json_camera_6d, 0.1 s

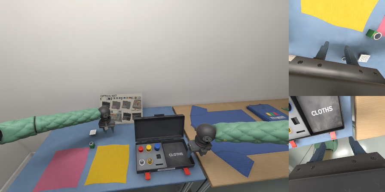R 306 354 649, 0 83 55, 99 -6 9, 70. L -284 290 870, 1 84 55, -99 6 -8, 48. Base. Camera 836, 0 -83 -55
{"right": {"position": [0.306, 0.354, 0.649], "rotation": [-0.106, -0.550, 0.829, 0.994, -0.056, 0.090], "gripper": 0.070}, "left": {"position": [-0.284, 0.290, 0.870], "rotation": [0.104, 0.544, -0.833, -0.995, 0.062, -0.084], "gripper": 0.048}, "base": [0.000, 0.000, 0.000]}

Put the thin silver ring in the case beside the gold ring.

{"right": {"position": [0.306, 0.354, 0.648], "rotation": [-0.106, -0.550, 0.828, 0.994, -0.055, 0.091], "gripper": 0.070}, "left": {"position": [-0.315, 0.270, 0.904], "rotation": [0.105, 0.548, -0.830, -0.994, 0.061, -0.085], "gripper": 0.048}, "base": [0.000, 0.000, 0.000]}
